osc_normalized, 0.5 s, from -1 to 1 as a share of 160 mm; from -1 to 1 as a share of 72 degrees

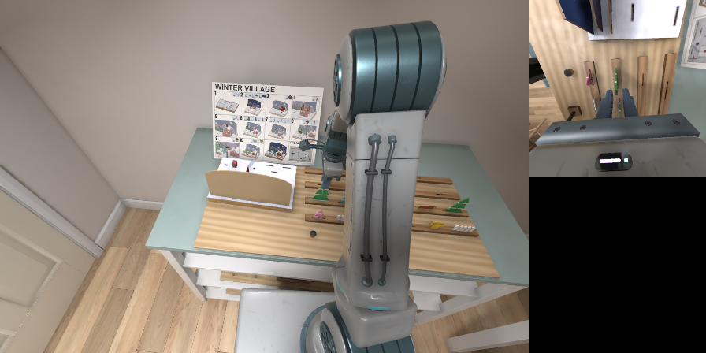R 502 -18 929, 1 0 -100, 100 -5 1, 17. Base. Camera 1 154 1542, 64 3 -77, 5 -100 0

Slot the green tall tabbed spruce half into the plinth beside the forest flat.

[-0.008, -0.006, -0.098, 0.000, 0.000, 0.000, 0.69, 0.000, 0.000, 0.000]
